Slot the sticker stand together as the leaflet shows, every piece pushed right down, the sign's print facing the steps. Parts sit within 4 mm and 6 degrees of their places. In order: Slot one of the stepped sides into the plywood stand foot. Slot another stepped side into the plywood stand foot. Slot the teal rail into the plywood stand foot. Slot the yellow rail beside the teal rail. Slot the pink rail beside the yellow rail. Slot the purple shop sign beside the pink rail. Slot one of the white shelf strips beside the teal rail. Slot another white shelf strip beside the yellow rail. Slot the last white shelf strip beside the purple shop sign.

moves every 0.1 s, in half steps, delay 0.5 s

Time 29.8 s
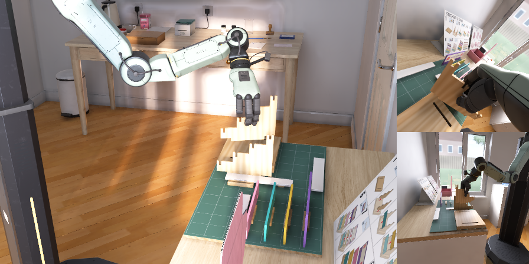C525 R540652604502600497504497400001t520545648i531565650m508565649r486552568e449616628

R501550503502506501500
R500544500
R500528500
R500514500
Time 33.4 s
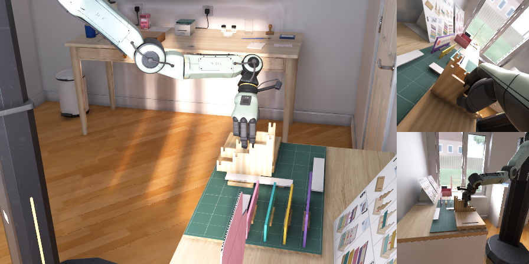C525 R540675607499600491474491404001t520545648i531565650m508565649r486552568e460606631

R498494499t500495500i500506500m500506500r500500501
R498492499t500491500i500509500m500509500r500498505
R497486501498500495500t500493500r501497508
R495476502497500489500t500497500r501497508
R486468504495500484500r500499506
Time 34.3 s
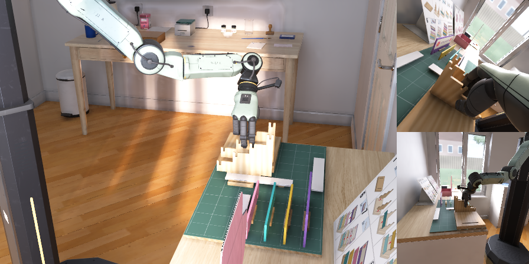C525 R540672606501600491474491404020t519536648i531575650m508575650r486550572e458608631

R491480479507498499500
R503488465511498506500
R506496454509498509500
R506498449504496502500
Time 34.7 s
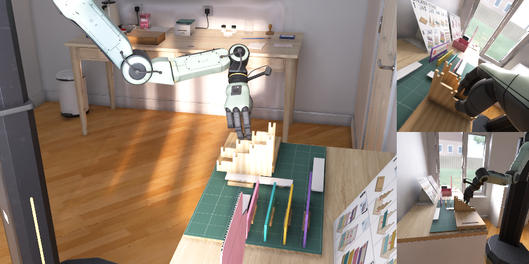C525 R537664607516598488473493404022t519535649i531576650m508577650r487549579e447616631

R505498455499496493500
R501500464494498481500
R499500472489498474500
R496500482487500473500
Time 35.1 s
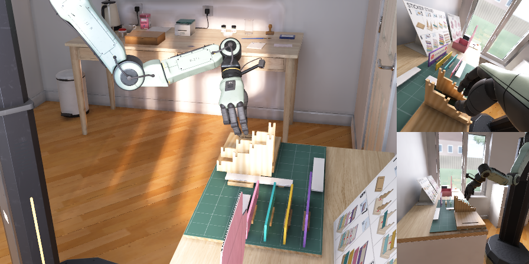C525 R535659603520598492474498403022t519535649i531576650m508577650r487549580e443619628

R498500487491500475500
R497502492494500481500
R498502495495500488500
hold
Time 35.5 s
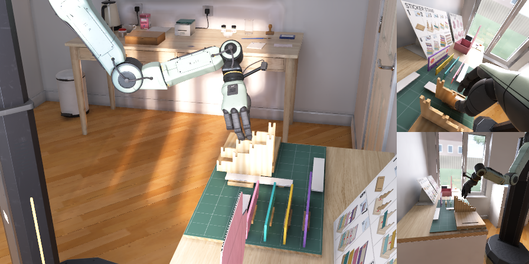C525 R536659593525597493476499403022t519535649i531576650m508577650r487549580e441621624

hold
hold
R500500500
hold
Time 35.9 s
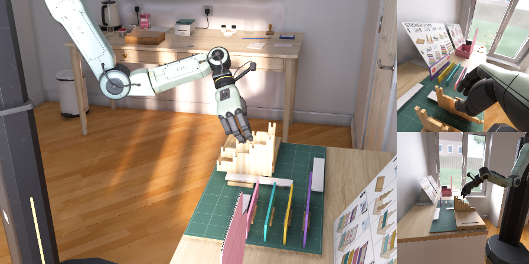C525 R536659589541590487476497403022t519535649i531576650m508577650r487549580e431625624

hold
R501508503497500501500
R501518503496500503500
R501530503495502504500
R501542503494502503500
R499550502495502502500
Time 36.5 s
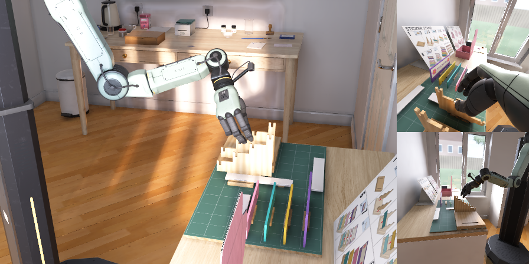C525 R536659589543589486476496403022t519535649i531576650m508577650r487549580e430626624

R498552499495500502500
R499544497
R498534499
R500522500
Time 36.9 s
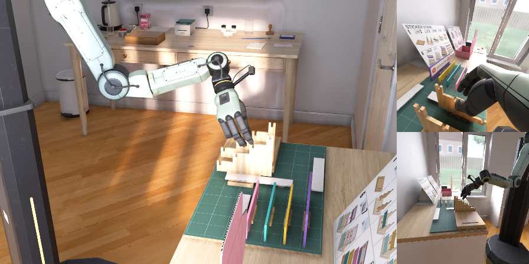C525 R536663589541589483476493403022t519535649i531576650m508577650r487549580e431625624

R500512500
hold
R500500500
hold
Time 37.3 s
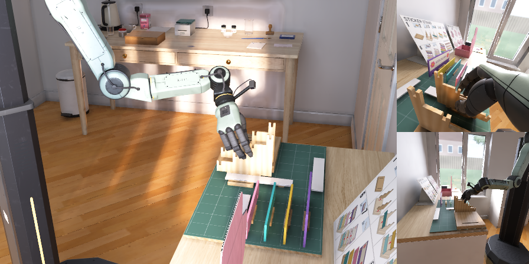C525 R536674589540589479476489404022t519535649i531576650m508577650r487549580e431625625

hold
Rt500505500i500497500m500497500
R500500500t500506500i500496500m500495500
Rt500506500i500496500m500495500
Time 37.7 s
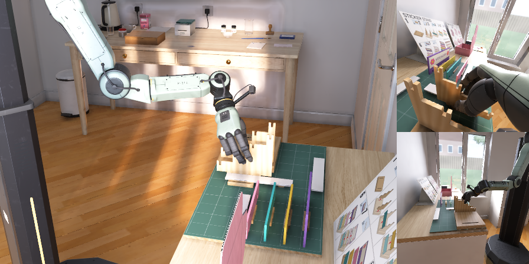C525 R536677589540589480476489404022t519535649i531576650m508577650r487549580e431625625

Rt500506500i500495500m500495500
Rt500505500i500495500m500495500
Rt500505500i500495500m500495500
Rt500506500i499495500m500495500
Rt500501500i499499500m500495500
Rt500505498i499498499m500498499
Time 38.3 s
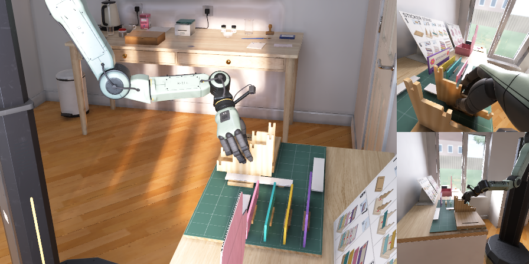C525 R536677589540589480476489404012t520541649i531572650m508572650r487549580e431625625

Rt501511495i499496498m500496497r500500497
Rt502518493i499493497m499494496r500500496
Rt502518493m499493496
R500496500t501517494i499493497r500500497
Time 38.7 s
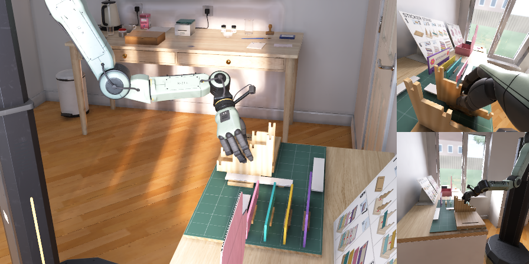C525 R536677589540589480476489404003t519545650i531568650m508567650r487549580e431625625

R500492500r500500497
R500482500r500500497
R499468502t502516495r500501497
R500448504r500501497
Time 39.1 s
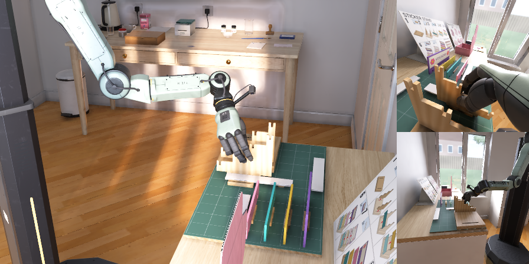C525 R536677589540589480476489404001t520547648i531567650m508567650r487549577e431625625

R502428505
R503412508503500499500r500501497
R503402511504500497500
R502398513504500497500
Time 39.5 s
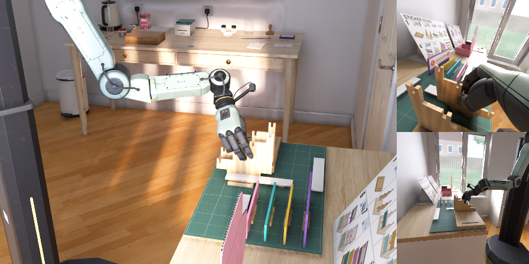C525 R536674589540589480476489404001t519547648i531567649m508567649r487549573e431625625

R504396514r500501498
R506402519504500497500
R507412526506498497500
R511430540509498496500
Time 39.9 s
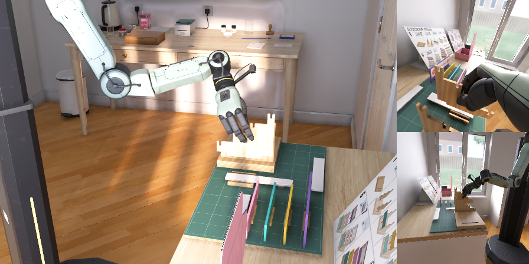C525 R537657591541589481476491403001t520547649i531567649m508567649r487550569e432625625

R515450558512498495500
R519472576514498494500
R522488591516498495500
R523496598513498498500
